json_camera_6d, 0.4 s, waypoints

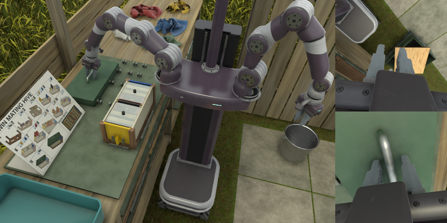R -463 -224 1647, -23 62 75, -94 -35 0, 36. L 582 37 1196, -2 68 73, 40 68 -62, 24. Base. Camera 1151, 3 -68 -73
{"right": {"position": [-0.463, -0.224, 1.647], "rotation": [-0.263, 0.698, -0.666, -0.936, -0.351, 0.001], "gripper": 0.036}, "left": {"position": [0.582, 0.037, 1.196], "rotation": [0.916, -0.281, 0.287, 0.401, 0.675, -0.619], "gripper": 0.024}, "base": [0.000, 0.000, 0.000]}

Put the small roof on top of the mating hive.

{"right": {"position": [-0.462, -0.225, 1.647], "rotation": [-0.264, 0.694, -0.670, -0.937, -0.348, 0.008], "gripper": 0.000}, "left": {"position": [0.582, 0.037, 1.196], "rotation": [0.916, -0.281, 0.287, 0.401, 0.677, -0.618], "gripper": 0.024}, "base": [0.000, 0.000, 0.001]}
